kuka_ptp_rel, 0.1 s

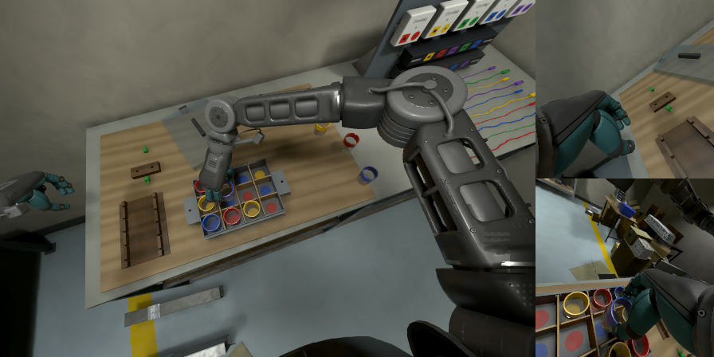R joints 94 19 -108 83 134 -66 -85, 456 28 153, 0 0 -100, -70 72 0, 44, tips 16 17 124, 24 76 125, 6 76 125, -10 43 56. L joints 64 81 -67 109 67 -56 32, 546 420 200, 0 0 -100, -100 1 0, 27, tips 15 -26 124, 23 -68 125, 6 -68 125, -10 -40 66. Torso joints 417. Base. Camera 216 -20 698, 38 -14 -91, -34 -94 0

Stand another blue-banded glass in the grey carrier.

R: PTP_REL {A1 -0.53, A2 -0.42, A3 0.05, A4 -0.56, A5 -0.28, A6 0.13, A7 -0.14}
R: GRIP(29.5)
L: PTP_REL {A1 0.02, A2 -0.04, A3 0.01, A4 -0.08, A5 0.02, A6 -0.01, A7 -0.07}
L: GRIP(27.5)
